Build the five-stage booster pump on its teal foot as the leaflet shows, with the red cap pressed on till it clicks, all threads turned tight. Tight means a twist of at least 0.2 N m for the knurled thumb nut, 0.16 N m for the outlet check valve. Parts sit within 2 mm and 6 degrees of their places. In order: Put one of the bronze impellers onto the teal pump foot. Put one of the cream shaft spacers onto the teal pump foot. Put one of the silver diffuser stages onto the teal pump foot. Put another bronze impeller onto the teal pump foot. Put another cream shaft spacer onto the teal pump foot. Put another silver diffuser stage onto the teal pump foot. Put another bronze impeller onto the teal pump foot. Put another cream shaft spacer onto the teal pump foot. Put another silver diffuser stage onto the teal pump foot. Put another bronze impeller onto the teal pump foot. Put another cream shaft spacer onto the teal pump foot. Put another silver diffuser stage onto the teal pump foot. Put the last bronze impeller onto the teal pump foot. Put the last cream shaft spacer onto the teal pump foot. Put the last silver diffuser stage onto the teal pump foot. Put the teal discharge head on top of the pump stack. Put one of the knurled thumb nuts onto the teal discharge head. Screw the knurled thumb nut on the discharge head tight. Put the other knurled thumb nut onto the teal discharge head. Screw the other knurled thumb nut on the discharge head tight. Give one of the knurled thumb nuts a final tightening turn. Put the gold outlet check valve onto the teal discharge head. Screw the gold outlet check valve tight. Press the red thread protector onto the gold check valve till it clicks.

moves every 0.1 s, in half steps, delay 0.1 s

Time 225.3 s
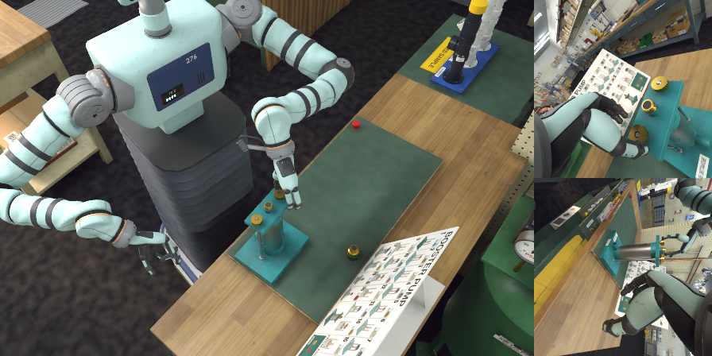C553 R424744368524582448591499542032t513508605i513570606m505537562e324710401 L497725401500600500459500591049t520497604i517435605m503435605e532701480

L506498485t493490500
L496498484t496488500
L489498484t499486500
L480496486t504486500
L475496492t508487500e484506484
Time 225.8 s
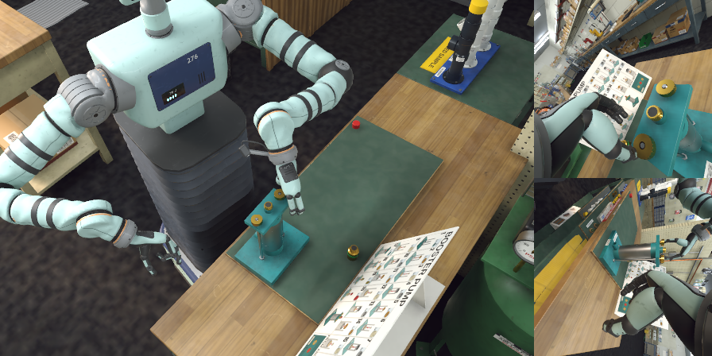C553 R424744368524582448591500542032t513508605i513570606m505537562e324710401 L498726397500600501459499591043t502491603i517435605m503435605e530701478

L476498497t512491501
L481498500
Lt513503502
Lt511507501
Lt509509501
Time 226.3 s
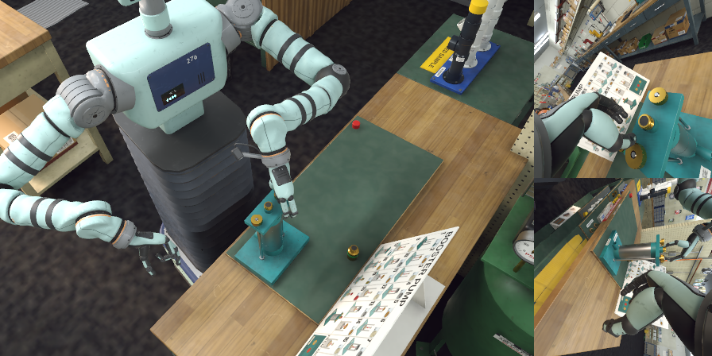C553 R424744367524582448591499542032t513508605i513570606m505537562e324710401 L494726396500600501459499591028t511476603i517435605m503435605e528701475

L501498505t505510501
L496496507t497506500
L490496513t494505500
L491498518t493505500
L498498522t492506500
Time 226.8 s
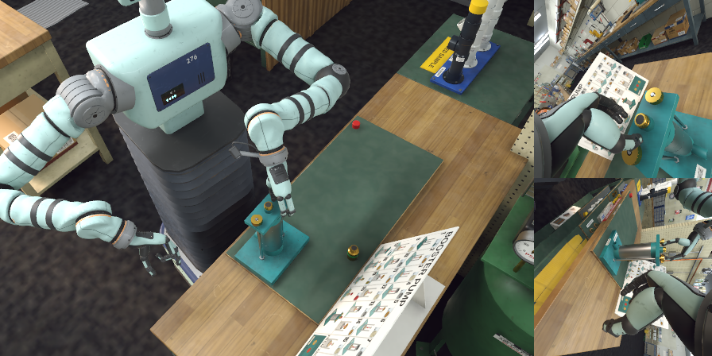C553 R424744367524582448591499542032t513508605i513570606m505537562e324710401 L493725397500600500459500591035t519483604i517435605m503435605e528701475

L509496524t492507500
L520498521t492506500
L527498516t490504500
L530498508t490499500
L524498498t493495500
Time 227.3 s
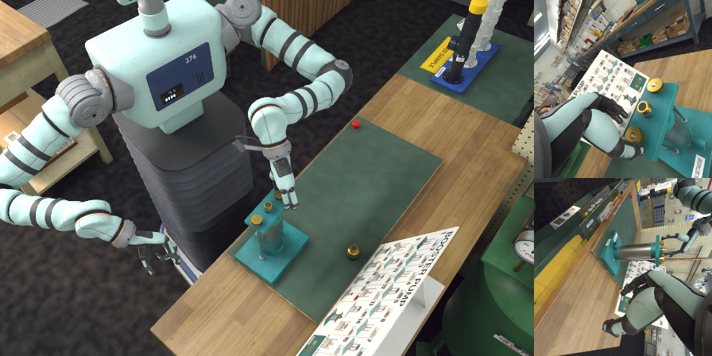C553 R423744368525582448591499542032t513508605i513570606m505537562e324710401 L495725402500600500458500591046t512494604i517435605m503435605e531702479

L517498491t498494500
L507498488t504496500
L498496487t505497500
L491496488t505498500
L482496487t506497500
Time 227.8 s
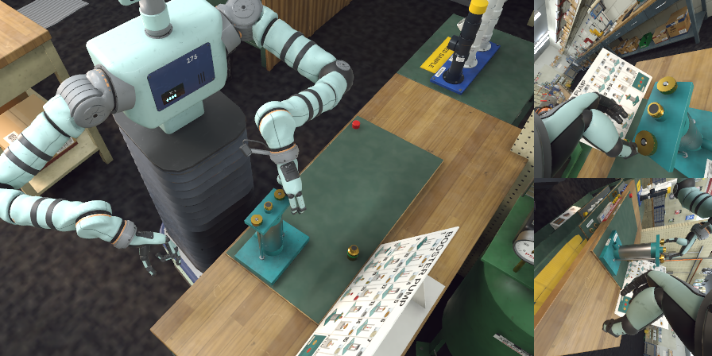C553 R424744368524582448591499542032t513508605i513570606m505537562e324710401 L499726398500600501459499591041t507489604i517435605m503435605e531702479

L476498490t508497500
L470498496t511499501
L467496504t515501501
L470496512t516506502
L482498519t514512502
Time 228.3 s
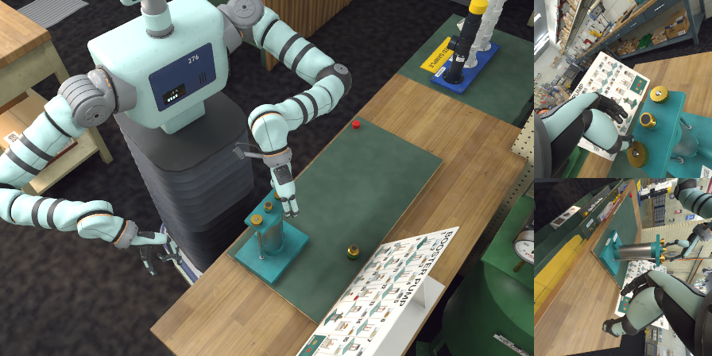C553 R424744367524582448591500542032t513508605i513570606m505537562e324710401 L494725396500600500459500591028t512475603i517435605m503435605e528701475

L497500524t507513502
L512498523t498506501
L519498518t493501500
L522498513t494499500
L524498507t492497499
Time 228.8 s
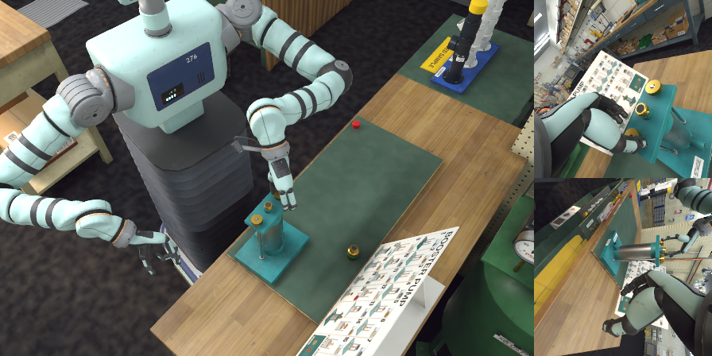C553 R424744368524582448591499542032t513508605i513570606m505537562e324710401 L494726401500600500459500591043t521491605i517435605m503435605e530701478

L524498498t491494499
L523498493t491490499
L513498487t493487499
L501498482t497488499
L490498482t500492499
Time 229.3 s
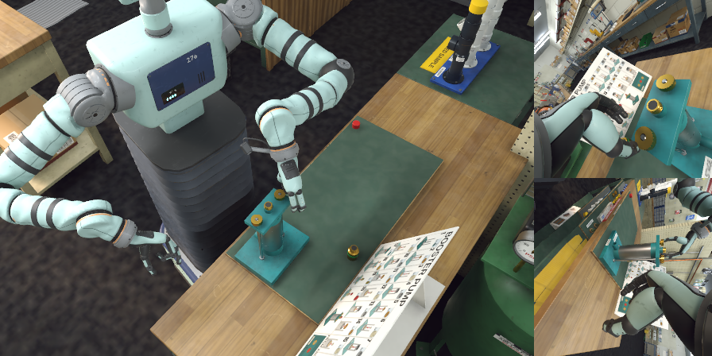C553 R424744368524582448591500542032t513508605i513570606m505537562e324710401 L499726400500600500459499591041t509488604i517435605m503435605e531702480

L482496487t502495500
L475496495t504499501
L474496501t505502501
L477498507t507506502
L480498514t507510502
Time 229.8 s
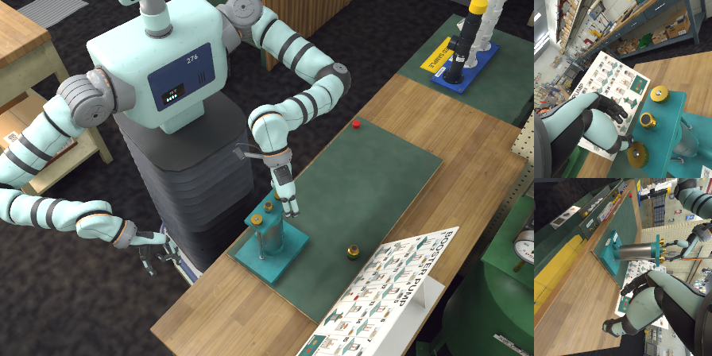C553 R424744367524582448591499542032t513508605i513570606m505537562e324710401 L495726396500600500459500591028t507476603i517435605m503435605e529701476

L488498521t506513502
L497500524t503515502
L509500524t500516502
L515500525t496515501
L508500533t494511500
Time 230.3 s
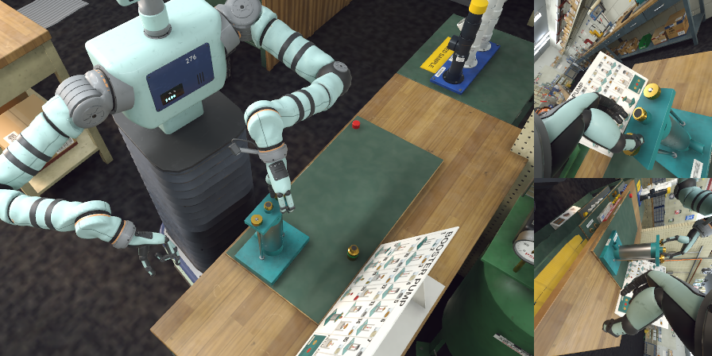C553 R423744368525582448591499542032t513508605i513570606m505537562e324710401 L493726399500600500459500591036t520484605i517435605m503435605e530701477

L497500536t493505500e508508514
L495498525t496497500
Lt498493500
hold
hold
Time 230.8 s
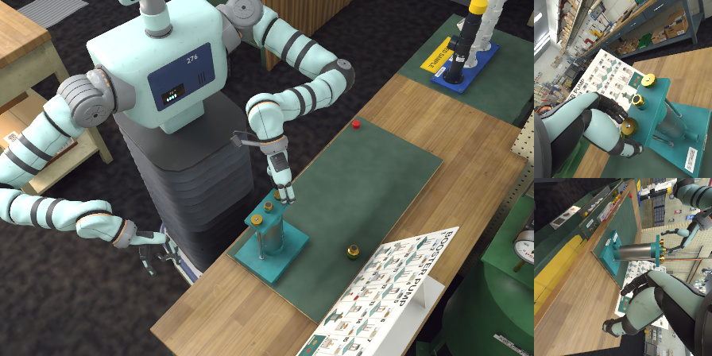C553 R424744368524582448591499542032t513508605i513570606m505537562e324710401 L493726405500600500459500591043t513491605i517435605m503435605e532702480

Lt500498500
hold
hold
hold
L499498502498488499500
L499498502498472499500
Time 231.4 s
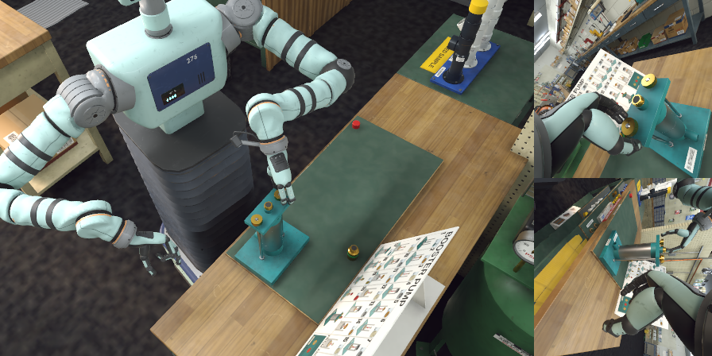C553 R424744368524582448591499542032t513508605i513570606m505537562e324710401 L493726405500600500459500591039t513487605i517435605m503435605e532702480

L498498503500456500500
L498498503500444500500
L501496503500438500500
L501496503500440500500
L501496503500450500500
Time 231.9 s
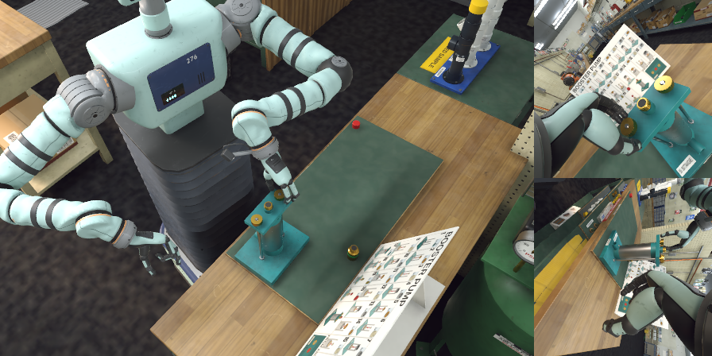C553 R424744368524582448591499542032t513508605i513570606m505537562e324710401 L493726405500600500429500570039t513487605i517435605m503435605e528693473

L501496503500464500500e480438474
L501496503500480500500
hold
L500496504
hold
